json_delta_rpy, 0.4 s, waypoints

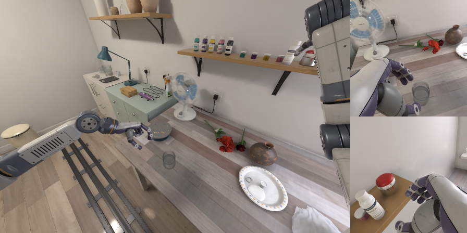R 682 -471 573, 76 -15 -63, -19 -98 1, 52, tips 15 14 124, 21 80 125, 4 80 125, -13 80 122, -27 82 109. L 465 168 250, -20 -49 -85, -84 52 -11, 44, tips 15 -17 124, 24 -77 125, 7 -76 125, -10 -40 66, -21 -39 59. Base. Head 4 38. Camera 136 7 659, 79 6 -62, 8 -100 0

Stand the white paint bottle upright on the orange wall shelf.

{"right": {"position": {"x": -49.1, "y": 9.9, "z": 7.7}, "rotation": {"roll": 0.0, "pitch": 0.0, "yaw": 0.5}, "thumb": {"thumb_x": 0.0, "thumb_y": 0.1, "thumb_z": 0.0}, "index": {"index_x": 0.1, "index_y": 0.6, "index_z": 0.4}, "middle": {"middle_x": -0.7, "middle_y": 0.7, "middle_z": 0.2}, "ring": {"ring_x": 0.0, "ring_y": 0.2, "ring_z": 0.0}, "little": {"little_x": 0.0, "little_y": 0.1, "little_z": -0.3}}, "left": {"position": {"x": -0.2, "y": -0.1, "z": 0.3}, "thumb": {"thumb_x": 0.0, "thumb_y": -0.2, "thumb_z": 0.0}, "index": {"index_x": 0.0, "index_y": -0.1, "index_z": 0.0}, "middle": {"middle_x": 0.0, "middle_y": -0.1, "middle_z": 0.0}, "ring": {"ring_x": 0.0, "ring_y": 0.0, "ring_z": 0.1}, "little": {"little_x": -0.5, "little_y": 0.1, "little_z": -0.6}}}
